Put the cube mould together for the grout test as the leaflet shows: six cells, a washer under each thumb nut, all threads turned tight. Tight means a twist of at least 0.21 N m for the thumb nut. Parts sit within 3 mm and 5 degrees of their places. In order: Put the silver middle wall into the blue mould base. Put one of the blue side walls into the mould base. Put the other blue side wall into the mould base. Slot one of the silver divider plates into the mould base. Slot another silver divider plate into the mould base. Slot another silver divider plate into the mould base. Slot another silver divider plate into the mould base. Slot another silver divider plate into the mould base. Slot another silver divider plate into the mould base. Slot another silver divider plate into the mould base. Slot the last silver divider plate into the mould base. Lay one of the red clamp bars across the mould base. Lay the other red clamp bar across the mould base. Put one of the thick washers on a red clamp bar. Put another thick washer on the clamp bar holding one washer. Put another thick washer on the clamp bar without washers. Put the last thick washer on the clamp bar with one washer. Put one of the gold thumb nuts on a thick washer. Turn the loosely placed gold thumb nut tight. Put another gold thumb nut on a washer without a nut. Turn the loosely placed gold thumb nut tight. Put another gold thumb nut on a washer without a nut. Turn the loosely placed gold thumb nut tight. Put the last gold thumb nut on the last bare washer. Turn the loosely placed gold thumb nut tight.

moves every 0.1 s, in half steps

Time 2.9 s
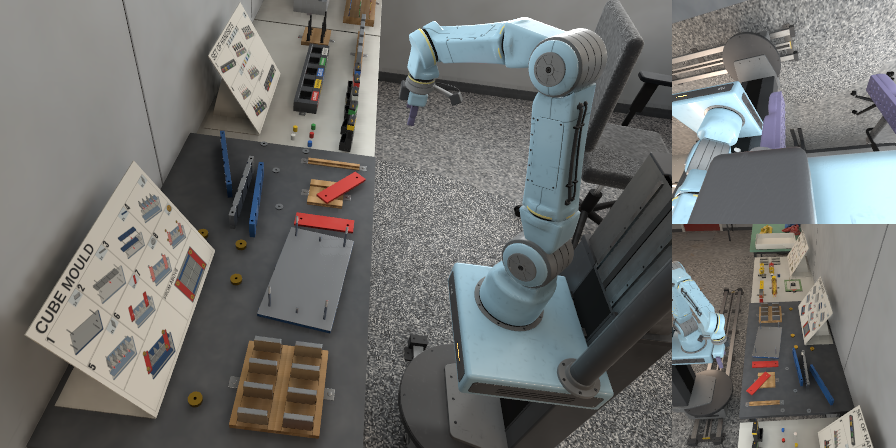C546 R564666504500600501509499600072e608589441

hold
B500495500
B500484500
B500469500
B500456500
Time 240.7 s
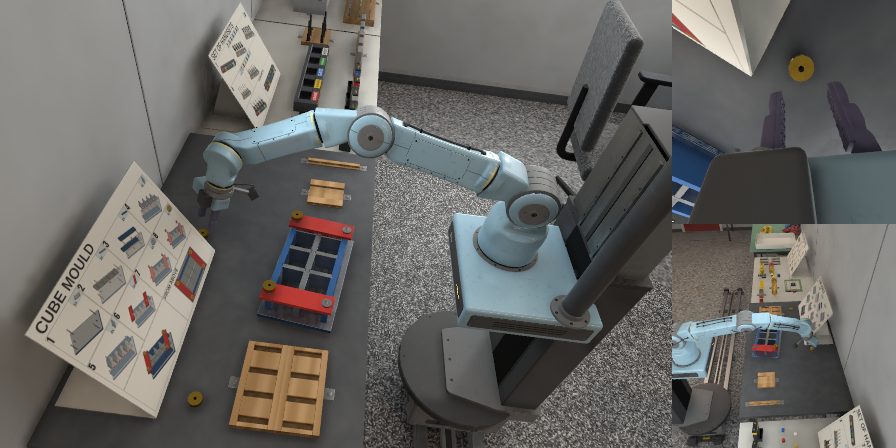C546 R442720456477595481435499576038e532652467

R491528494498498501500
hold
hold
hold
R497512499
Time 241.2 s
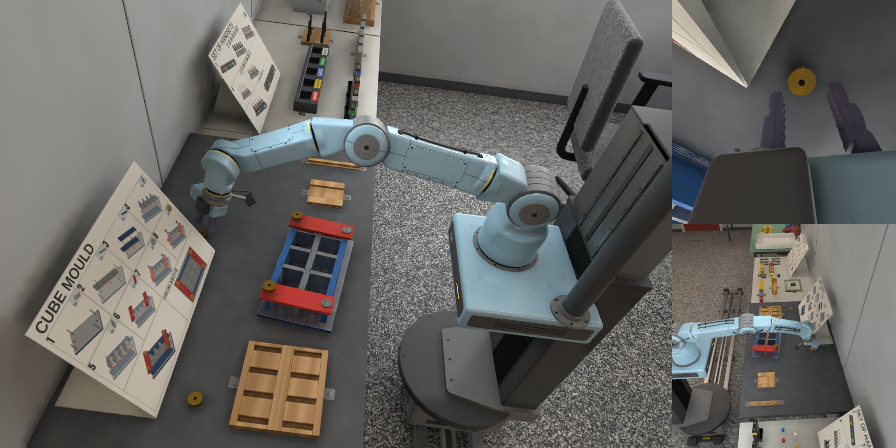C546 R441724455476595480434500575038e531656467

R492524498
R489530495
R492526496501500502491
R496514498
R496504501
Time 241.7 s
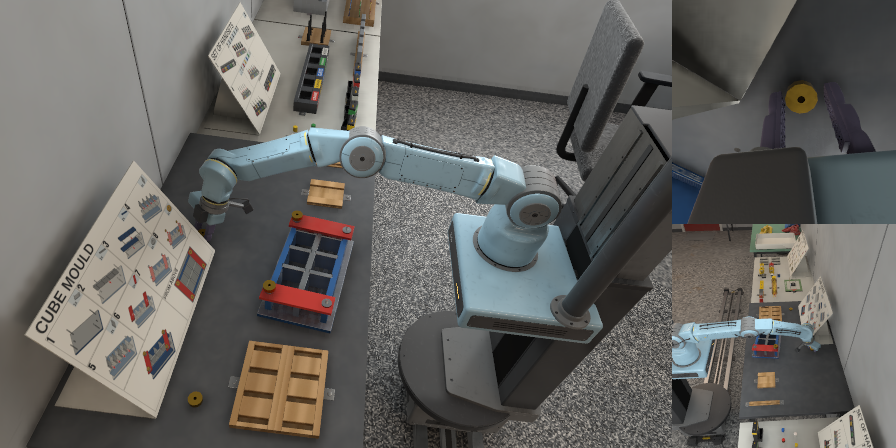C546 R439730454476595480434499575031e530662465

hold
hold
hold
R500500500500500500471
hold
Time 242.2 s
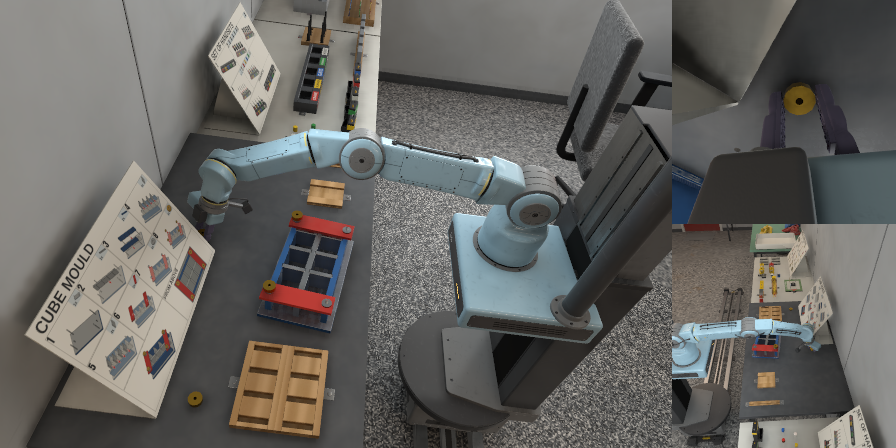C546 R438730455476595480434499575027e530663465

hold
hold
hold
hold
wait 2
R504480499
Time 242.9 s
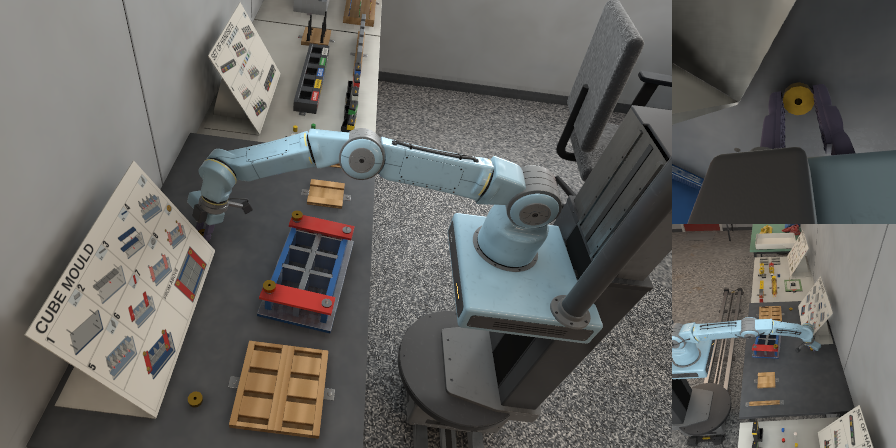C546 R438730455476595480434499575026e530663465

R512456499
R527428501
R542414501
R559416501
R574434498499500498500e550388531
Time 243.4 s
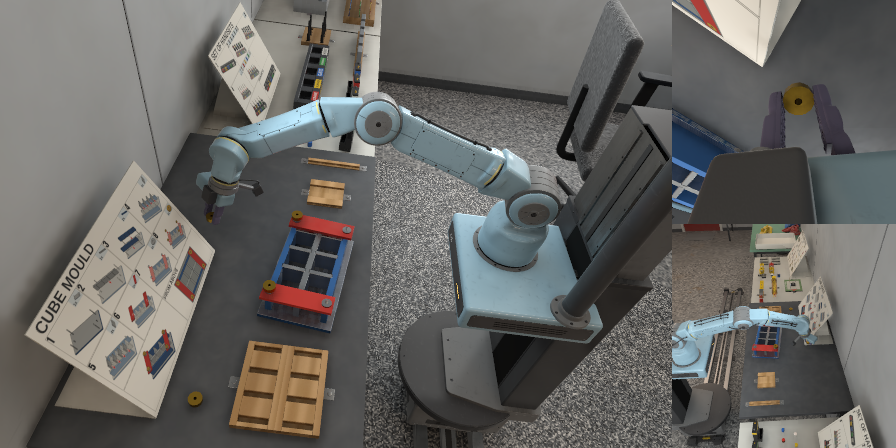C546 R448712454475595480434498575026e537639469

R585456497
R593470497
R600482497
R605488498
R607490497
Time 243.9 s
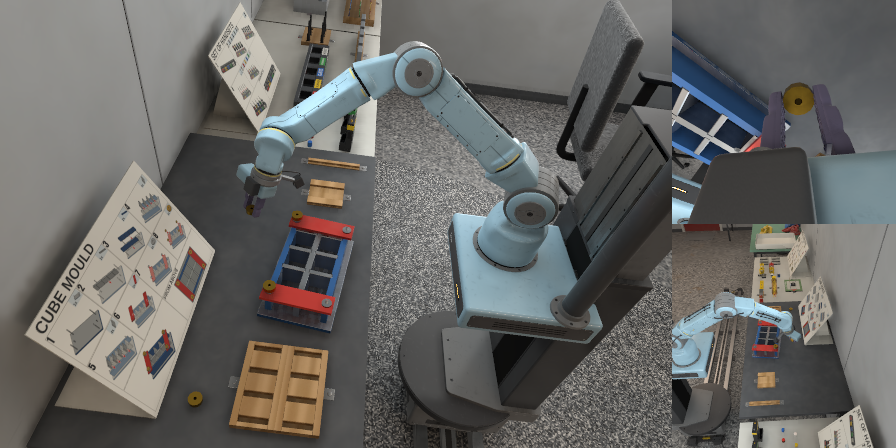C546 R474704453475595480434499575026e553613476

R607492497
R607492497501500497500
R607492497
R607492497
R607492497
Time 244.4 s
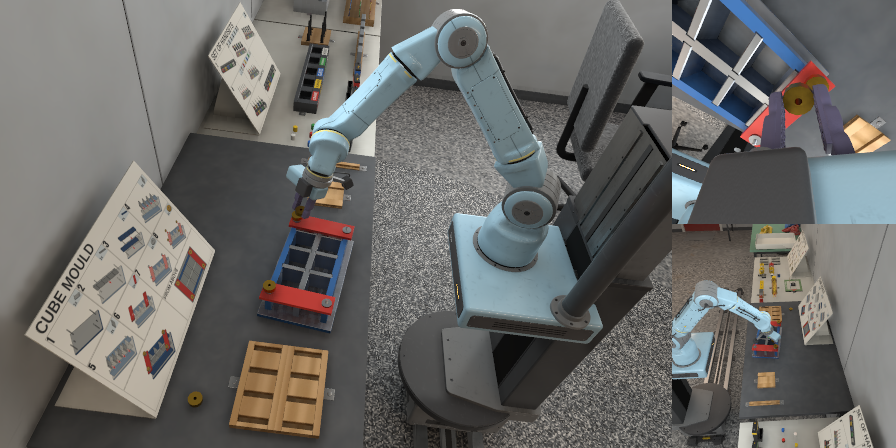C546 R503702452476595480434499575026e571597476

R609494496
R605498494500500500500
R584510496
R559524494
R530528494500500500500
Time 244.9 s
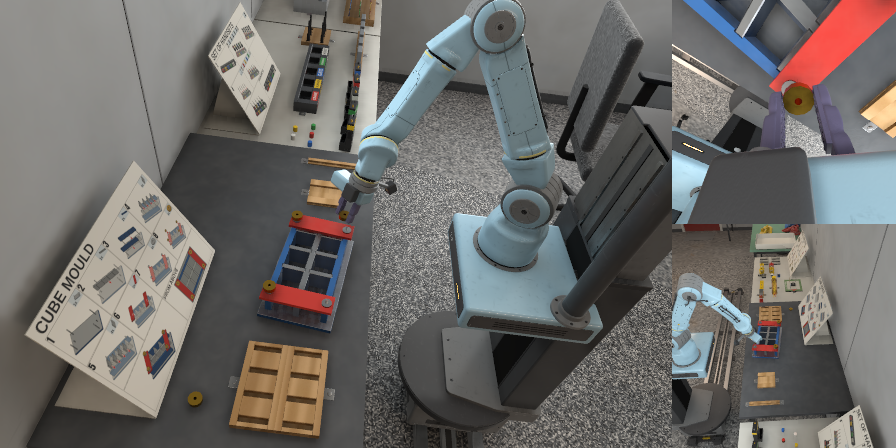C546 R528704451476595480434499575026e583589476

R512522497
R503512501
R500508500
hold
hold
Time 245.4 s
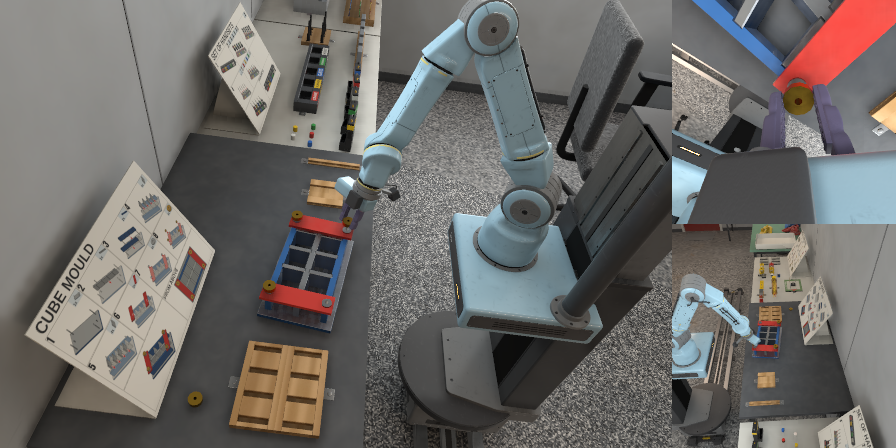C546 R529708451476595480434499575026e581590475

hold
R500502500
R499506498500502500500
hold
R500504500
R500504500
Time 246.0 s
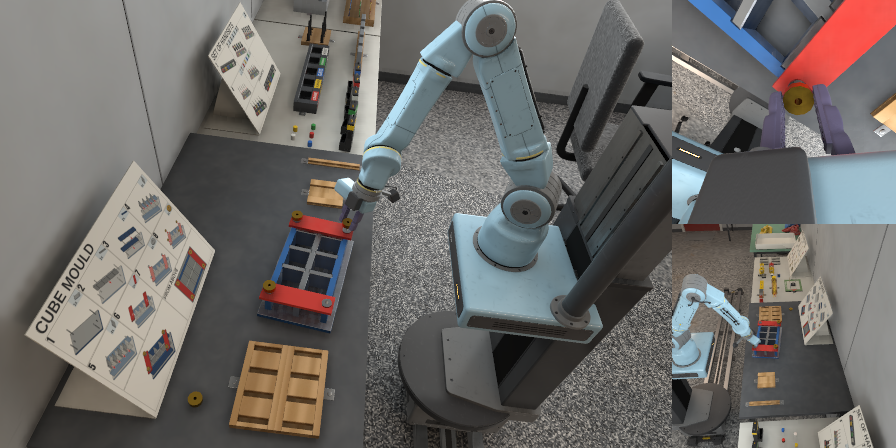C546 R529709450476595480435499576026e580590475

R500508500
R500508500
R502508499
hold
R500502500
hold
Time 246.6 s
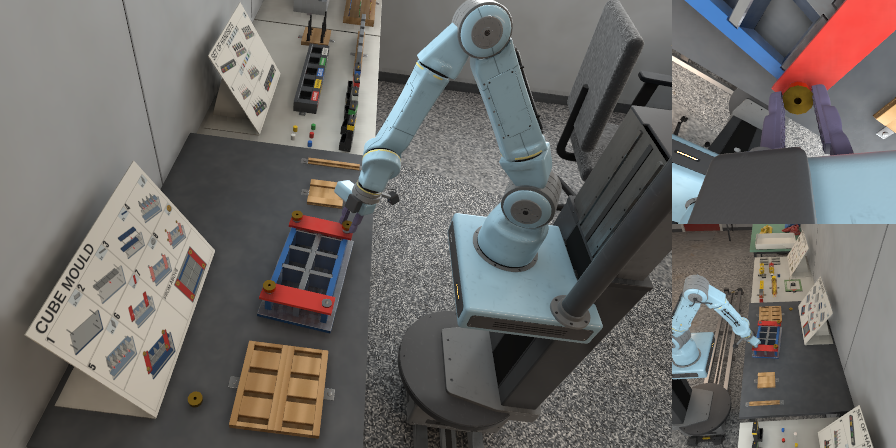C546 R529710450476595480435499576025e578591475

hold
R500502500500500500513
hold
hold
hold
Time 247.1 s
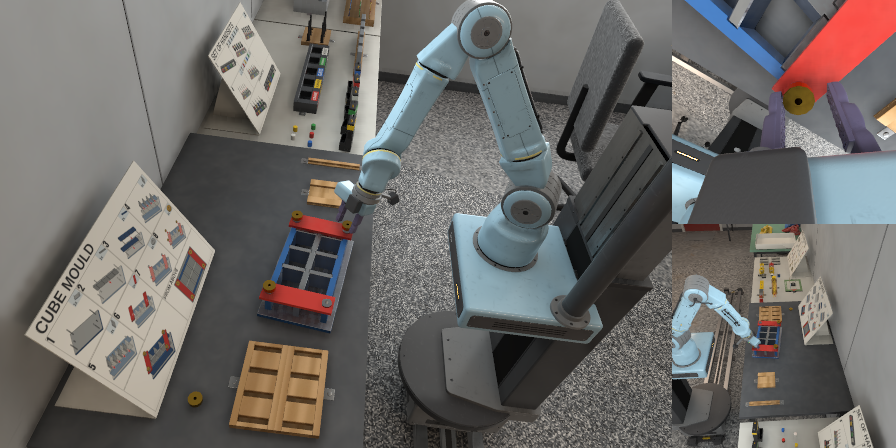C546 R529711450476595480435499576038e578591475

R502500496507500493500
R507502493518500480500e489494442
R510502493525484473500e483498432
R509500503531456471500e480504443
R508500509527430479500e485506474
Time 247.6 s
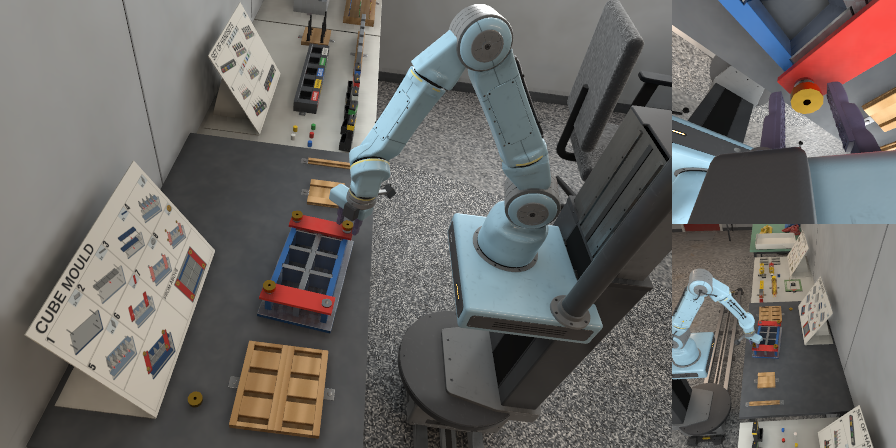C546 R531711450496600498420499559038e575591463

R507500514513408491500e493506512
R507500517503398498500e500504536
R504500519500394500500
R500500517500394500500
R495500518500396500500
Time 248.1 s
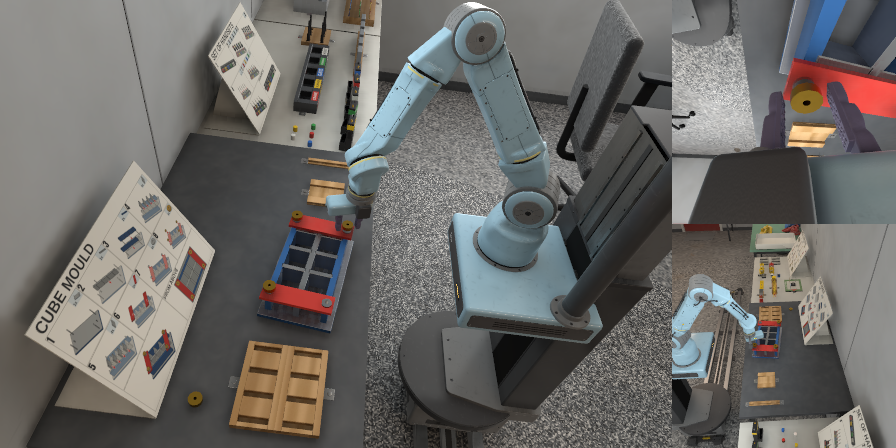C546 R532711455499600501406500467038e574593472

R491500516500396500500
R489500512500396500500
R488500508500404500500
R489500505500418500500
R491500504500444500500
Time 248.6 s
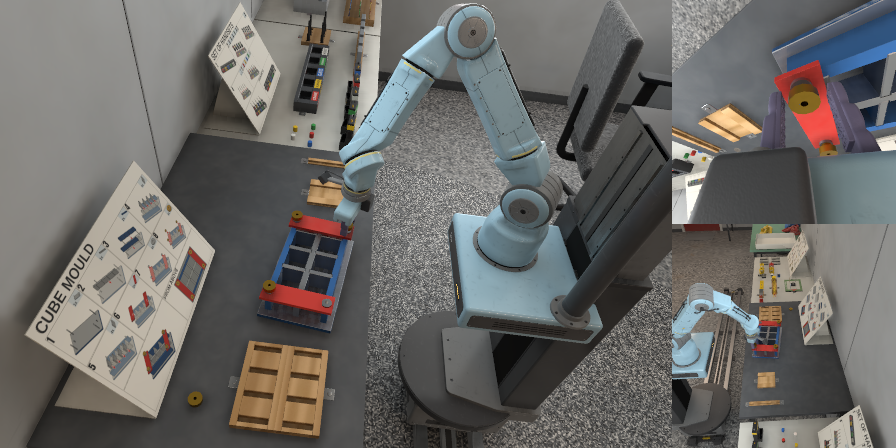C546 R529711457499600501465500406038e573597483

R496500501500476500500
hold
hold
hold
R496500498500492500491
R495498496500484500462
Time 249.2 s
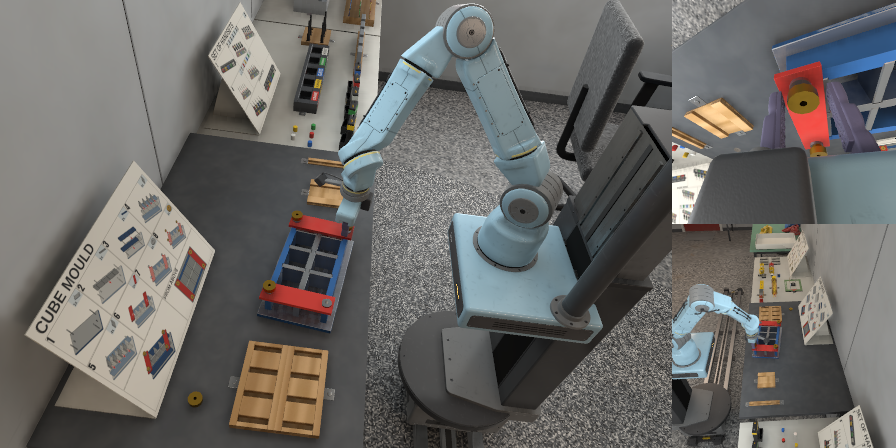C546 R529711457499600501472500404035e573598484

R498498497500488500500
R500500500
hold
hold
hold
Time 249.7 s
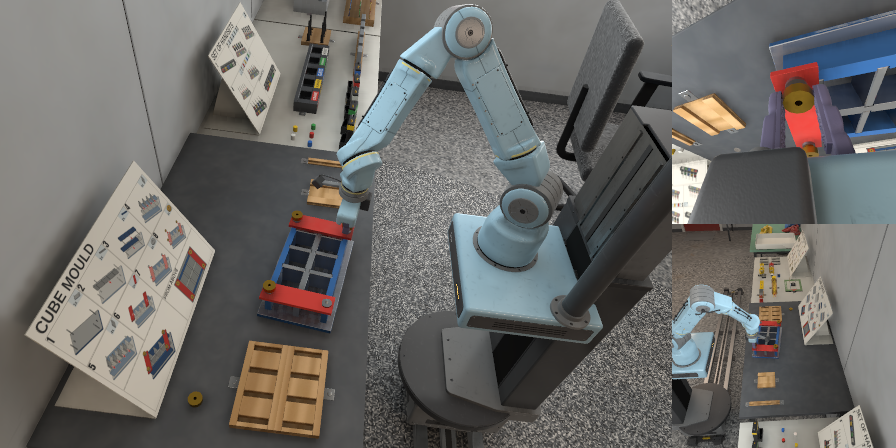C546 R528711456499600501478500403026e573598484

R504500499499530498500
R509502499499562498500
R509502496501586497500
R511502495501602497500
R509502492502610499500
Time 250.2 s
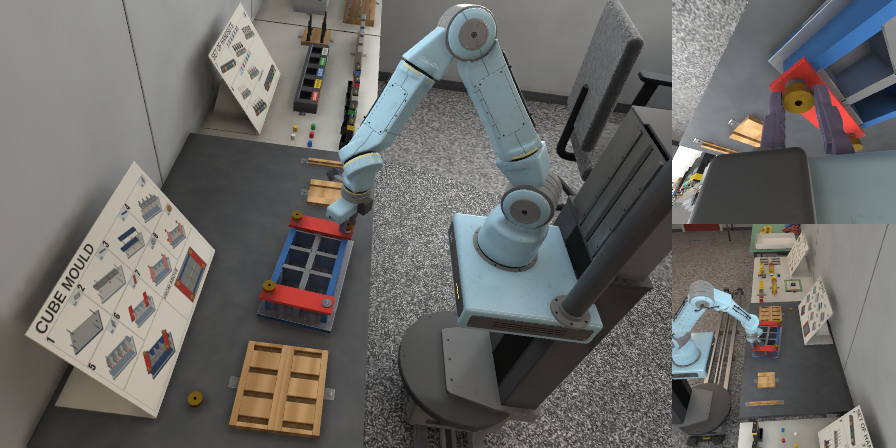C546 R530711455500600500426500433026e573595478

R508502490502610499500
R505502489502612499500
R502502489502610499500
R499502488502610499500
R497502488502610499500
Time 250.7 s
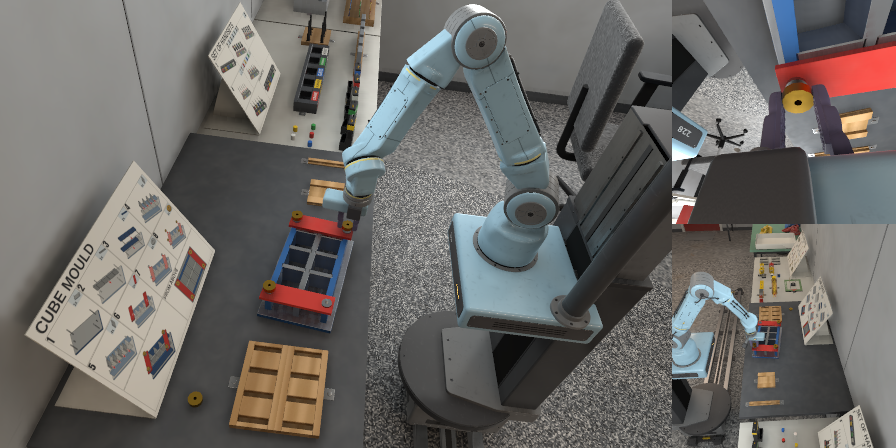C546 R531711452500600500405500530025e573592466

R495502489502610499500
R492502491502608499500
R490502492502610499500
R489504495502610499500
R487504499500610500500
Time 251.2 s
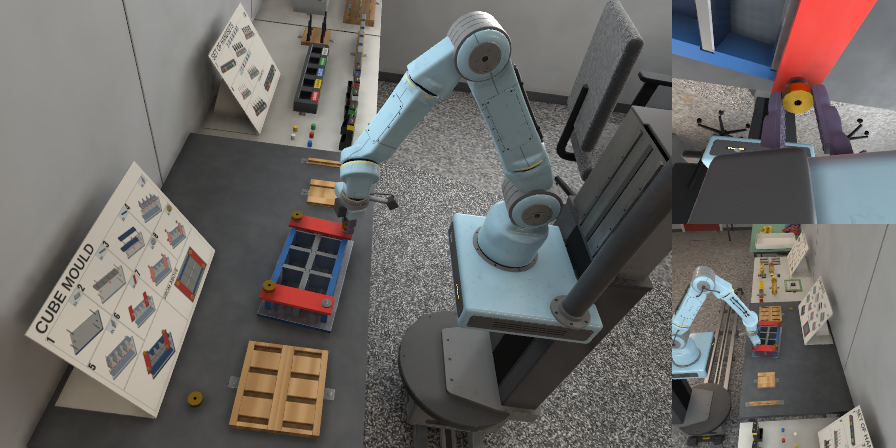C546 R528711450500600500478500598025e572592455

R487504502500610500500
R488504503502608499500
R487504506502610499500
R490504510500610500500
R491504511500608500500
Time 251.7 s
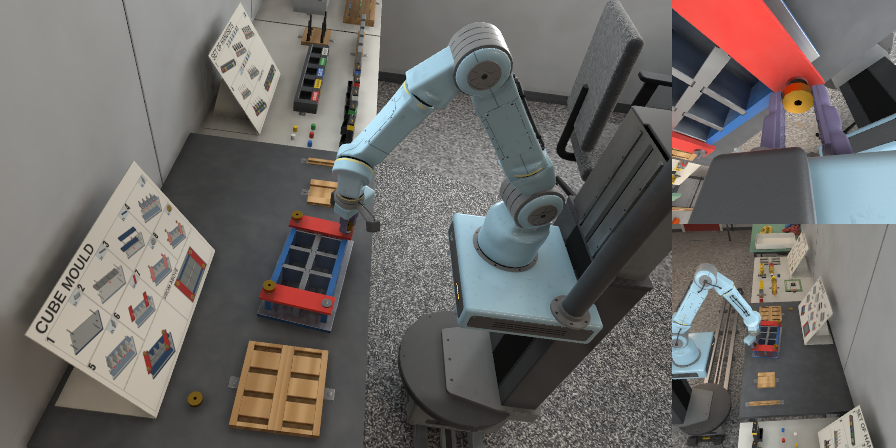C546 R526711451500600500573500568025e571593445

R493504515502610499500
R496504515500610500500
R499504516500608500500
R501504516502608499500
R504504517502610499500
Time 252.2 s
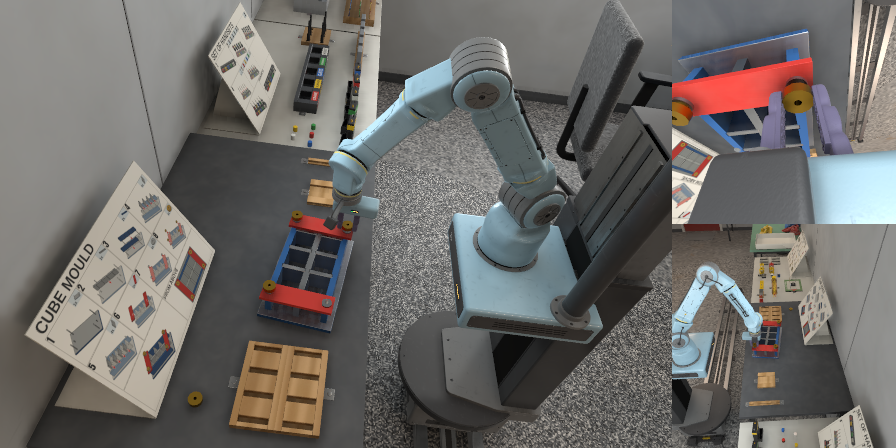C546 R525711454500600500596500471025e570596434

R506502515501610502500
R507502514501610502500
R511502512500610500500
R511502509502608499500
R512502507503606501500
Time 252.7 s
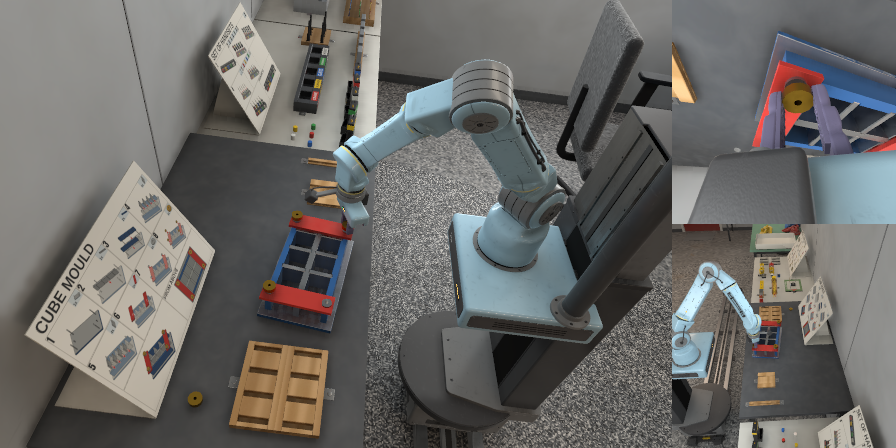C546 R527711456500600500523500403025e569600422

R511502505501592502500
R509502503500574500500
R505502504502542499500
hold
hold
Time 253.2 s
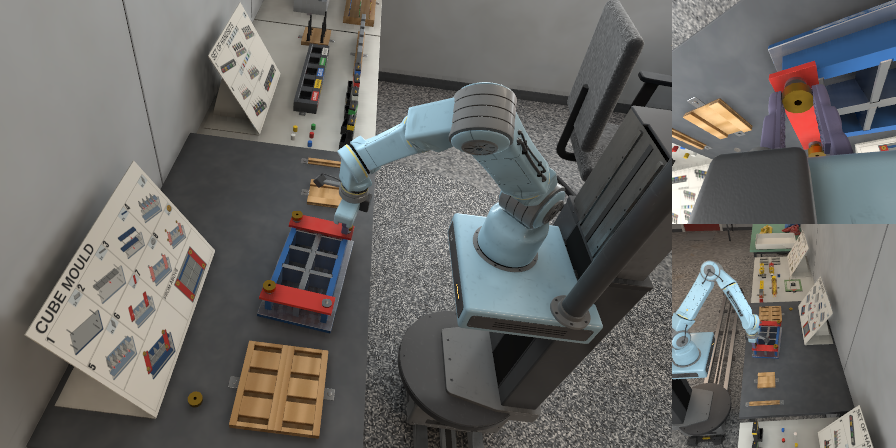C546 R529711456500600500468500405025e569604414

R501502504501500502513
hold
hold
hold
R500500500501494497500
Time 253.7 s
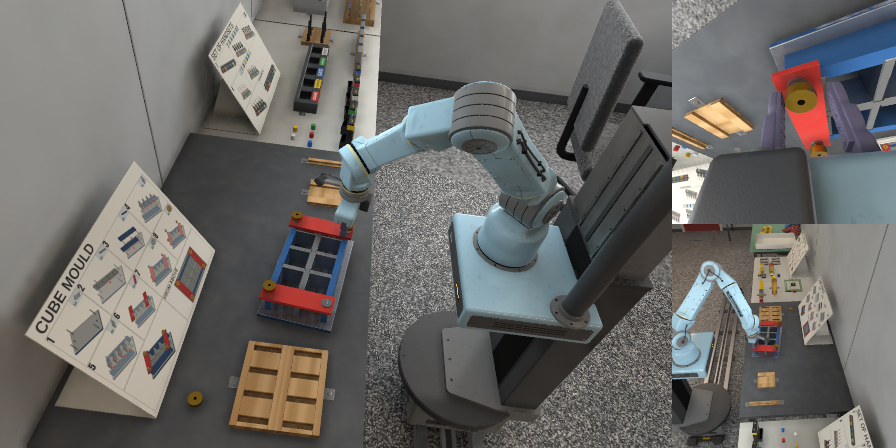C546 R529712457499600500468500405038e569603415

R498500504501468497500
R493500507500438500500
R487500506500410500500
R483500500500394500500
R483500492499388498500
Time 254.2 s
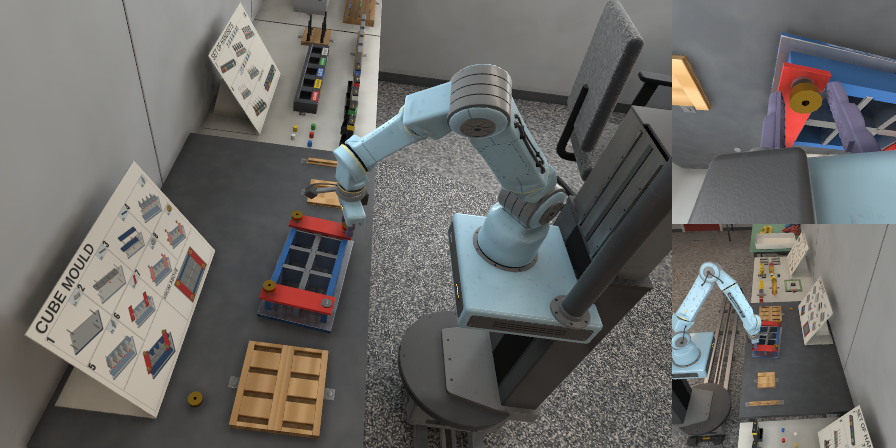C546 R526712458500600500531500405038e569600424

R486500490499386498500
R488500486500388500500
R490500485500388500500
R493500483500388500500
R498500482499386498500
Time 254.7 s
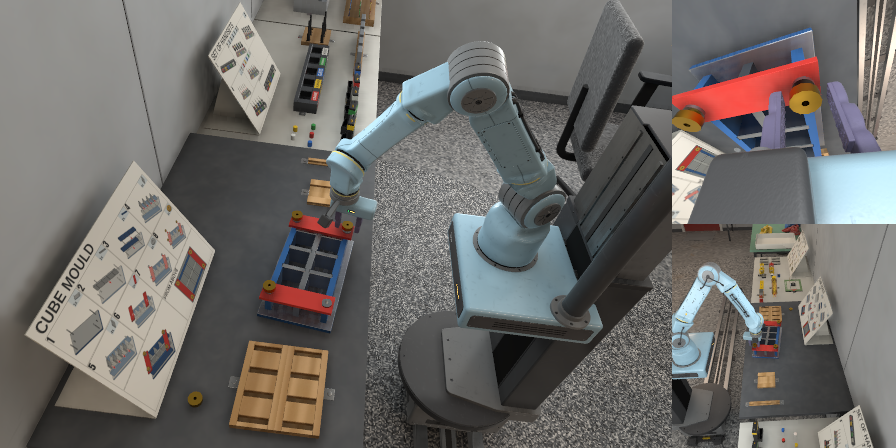C546 R523712454500600500599500483038e569596435

R502500482499386498500
R505500482500386500500
R509500484500388500500
R513500487500386500500
R518500490500386500500
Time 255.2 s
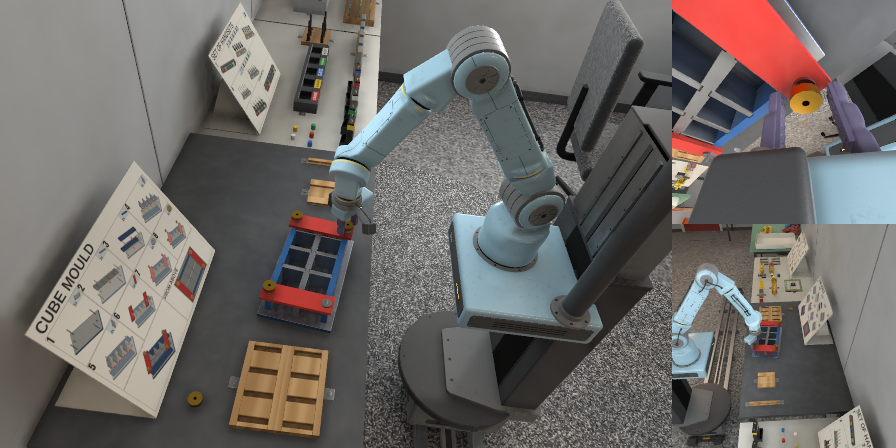C546 R525711450500600500561500579038e570594445

R517500493500386500500
R518500498500388500500
R517500500499388498500
R518498505499386498500
R517500508500386500500
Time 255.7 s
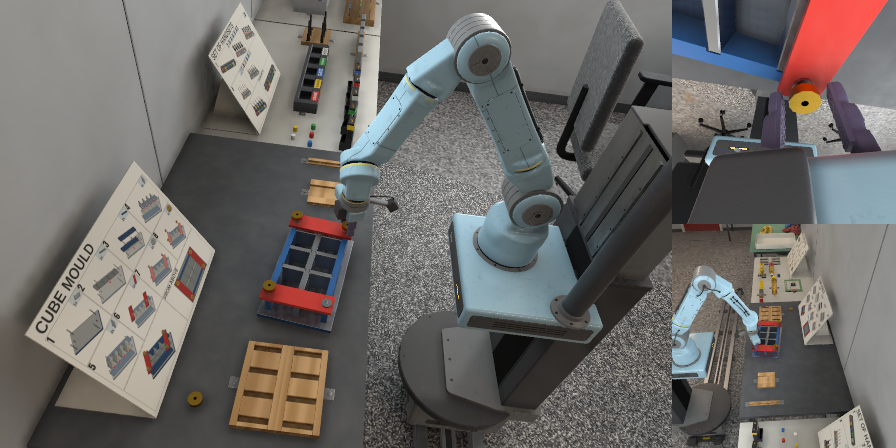C546 R529711449500600500458500591038e572592455

R515500511498386501500
R512500514498388501500
R510500518500388500500
R505500518500386500500
R499500520499386498500
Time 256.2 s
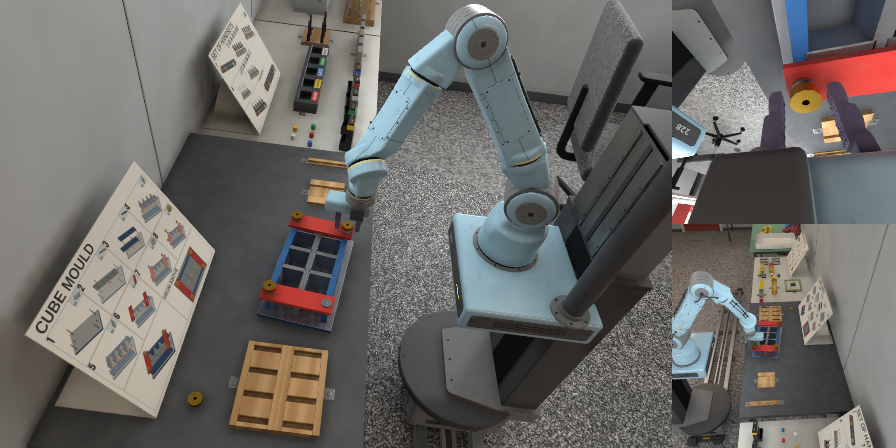C546 R532711453500600500400500506038e574592468

R496500519499386498500
R491500516498390501500
R490500514498390501500
R486500512498392501500
R487500509500394500500
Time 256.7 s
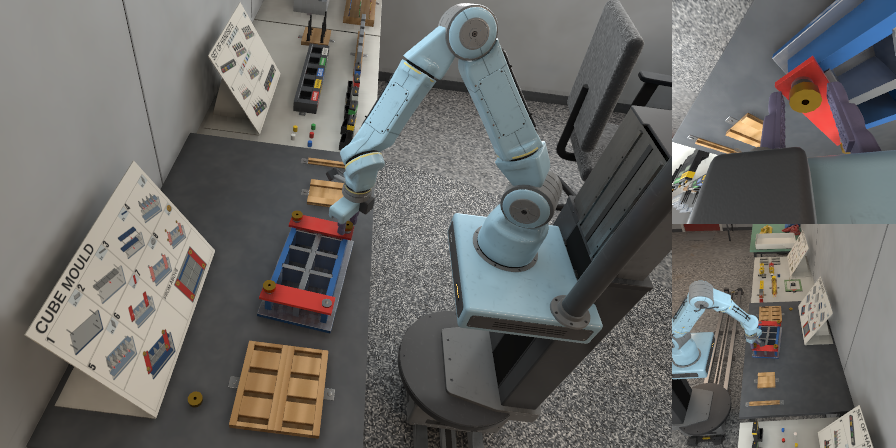C546 R530711457500600500446500416038e573596481

R487500502500404500500
R488500496499420498492
R492500496499452498500
R497502495500482500463
hold
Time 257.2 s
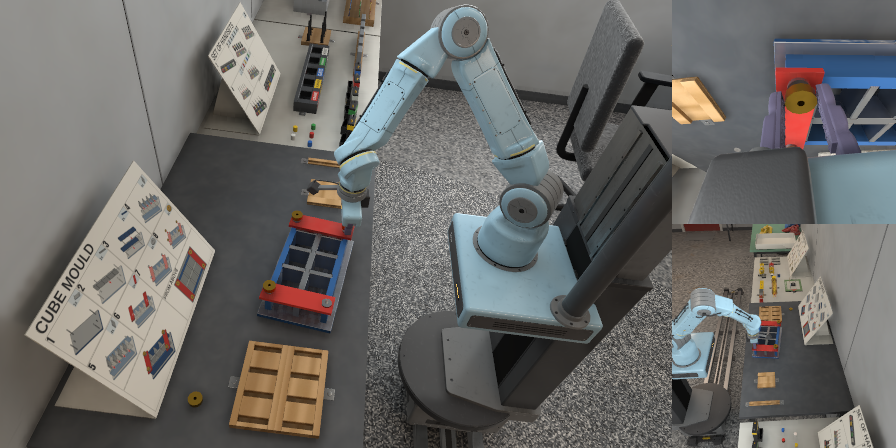C546 R527711457500600500503500400028e572600487

R500500500
hold
R500500500500502500500
R503500501500526500500
R507500500500556500500
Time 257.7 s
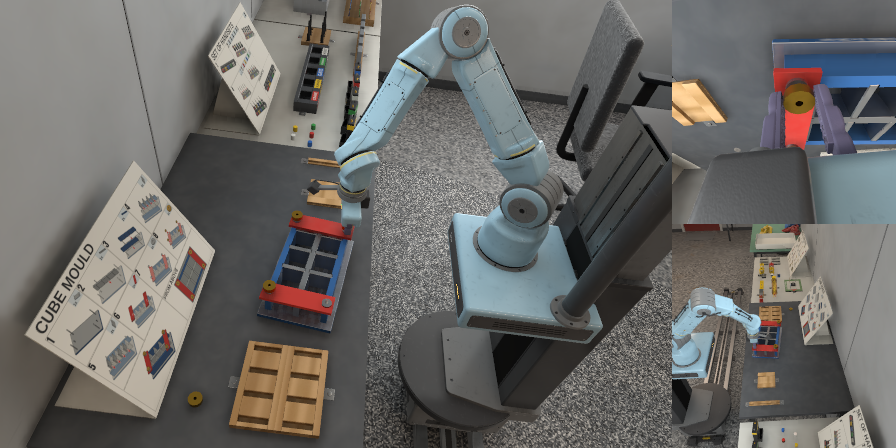C546 R528711457500600500495500400027e572599486

R509500499500582500500
R509500496500598500500
R510502493502608499500
R509502492502610499500
R506502491502610499500
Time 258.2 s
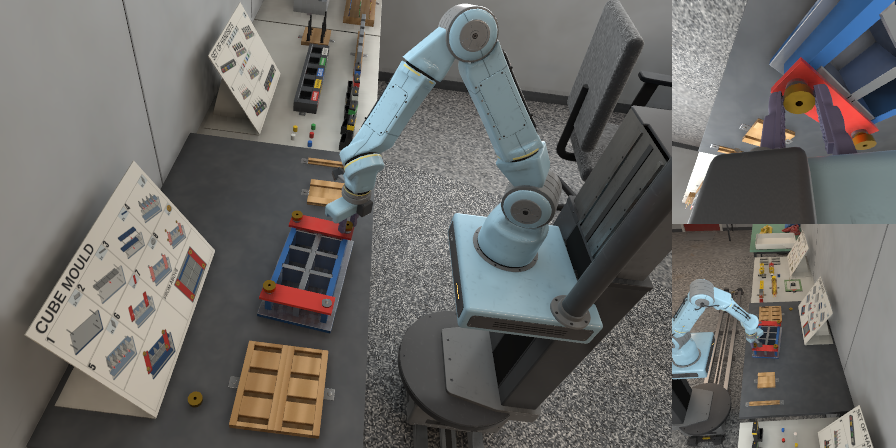C546 R530711455500600500418500443027e573595476

R505502489502612499500
R502502489502612499500
R499502488502614499500
R497502488502614499500
R493502490502614499500
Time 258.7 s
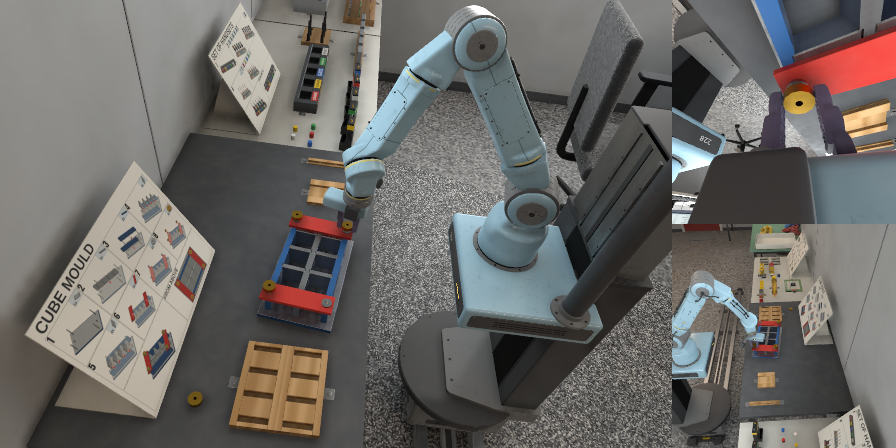C546 R531711452499600500411499545027e573592464

R492502491502614499500
R491502494502614499500
R489502495502614499500
R489502498500614500500
R488502501500614500500
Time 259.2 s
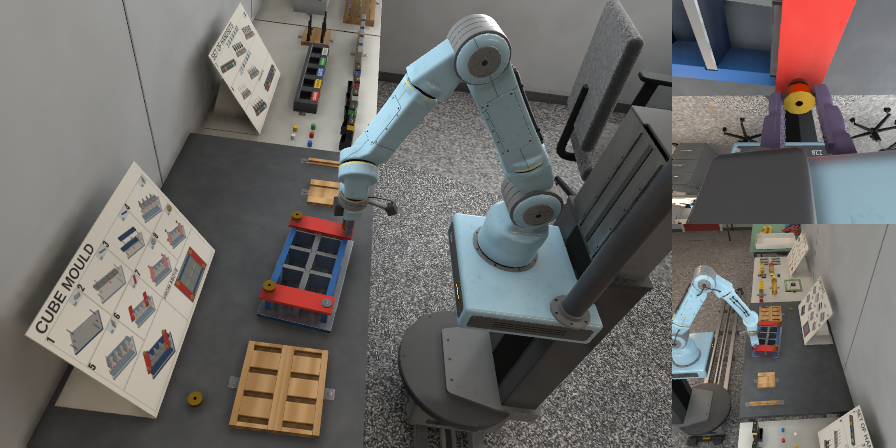C546 R528711450499600500498500600027e572592452

R488502503502614499500
R490502507500614500500
R491502508500614500500
R492502510500614500500
R495502511500612500500
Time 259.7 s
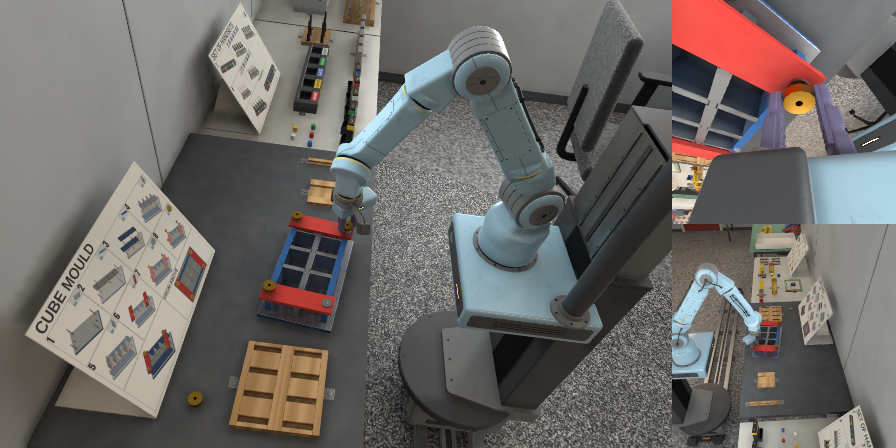C546 R525711452500600500587500549027e570594442

R496502512500614500500
R499502513500614500500
R503502512500614500500
R505502511500614500500e496510466
R507502510500614500500
